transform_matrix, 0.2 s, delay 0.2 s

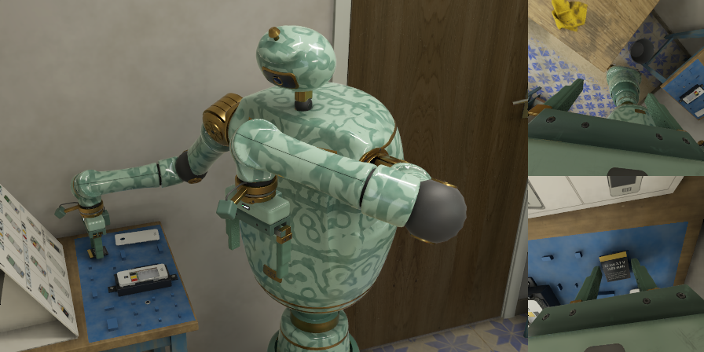R 255 -616 23, 0 0 -100, -32 -95 0, 53. L 368 184 436, 0 0 -100, 0 -100 0, 110. Base. Camera 1017 880 1074, -62 -64 -45, -72 69 -1
right matrix: 0.947 -0.321 -0.002 0.255 -0.321 -0.947 0.000 -0.616 -0.002 0.001 -1.000 0.023; gripper: 0.053
left matrix: 1.000 0.001 -0.004 0.368 0.001 -1.000 -0.002 0.184 -0.004 0.002 -1.000 0.436; gripper: 0.110
base: 0.000 0.000 0.000

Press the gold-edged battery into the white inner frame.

right matrix: 0.947 -0.321 -0.002 0.255 -0.321 -0.947 -0.001 -0.616 -0.001 0.001 -1.000 0.023; gripper: 0.038
left matrix: 1.000 0.001 -0.004 0.368 0.001 -1.000 -0.003 0.184 -0.004 0.003 -1.000 0.436
